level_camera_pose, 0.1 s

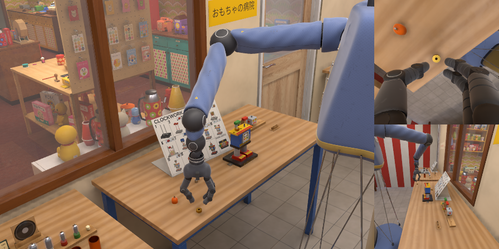R 3 924 1251, 1 100 0, 100 -1 1, 33, tips 0 -28 176, 15 28 178, -15 27 178. Base. Camera 1000, -2 42 91, 100 5 0
R501731563501600500600499501033t500500500i500500500m500500500 B500500500

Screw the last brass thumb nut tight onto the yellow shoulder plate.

R500731562500600500600500501034
